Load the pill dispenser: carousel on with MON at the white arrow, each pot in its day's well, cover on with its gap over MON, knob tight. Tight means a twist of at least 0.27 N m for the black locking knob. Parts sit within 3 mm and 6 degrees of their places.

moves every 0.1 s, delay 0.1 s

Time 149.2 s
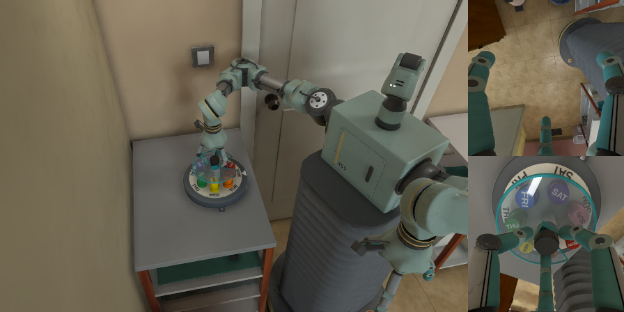C544 R483744495500600500595500532042t500471647i525514646m474514647e510692560 L578677345500600500447500585142t500582647i571459647m429459647e648624334

R502499501501424500500
R501498500500424500500
R501499501500425500500t500504500i497498500m504498500
R501499500500433500500t500511500i491495500m510495500
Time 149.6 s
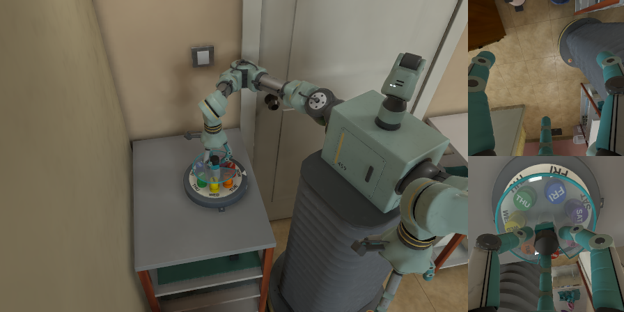C544 R483744495500600500541500591042t500471647i525514646m474514647e510693559 L578677345500600500447500585142t500582647i571459647m429459647e648624334

R501499500500446500500t500504499i495497499m506497498
R501499500500476501500t500501500i499500500m503499500
R501499500500508500500t500506498i494496498m507496497
R501499500500539500500t500512496i487492494m514492494
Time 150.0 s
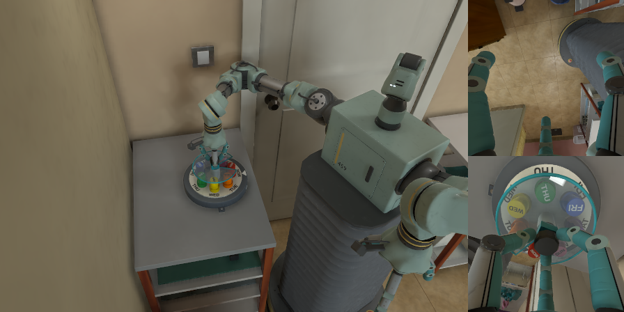C544 R483744495500600500491500600033t500476647i522513647m479512647e510695559 L578677345500600500447500585142t500582647i571459647m429459647e648624334

R501499500500559500500t500513495i484490493m517490492
R501498501500570500500i484491492
R501498501500574501500t500512495
R501498500500575500500t500514494i482491491m517489491
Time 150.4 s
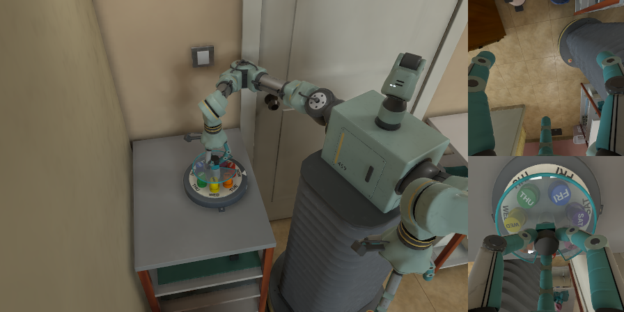C544 R483744495501600500549500587030t500478647i521511646m481512647e510693559 L578677345500600500447500585142t500582647i571459647m429459647e648624334

R501498500500576500500
R501498500500576500500m517488491
R501498500500576500500
R501498500500576500500
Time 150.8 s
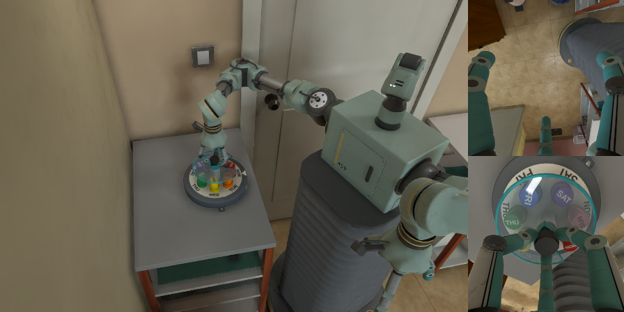C544 R483744495500600500597500524030t500478647i521511646m481512647e510692560 L578677345500600500447500585142t500582647i571459647m429459647e648624334

R502498500500576500500
R502498500500576500500
R502498500500576500500
R502498500500576500500
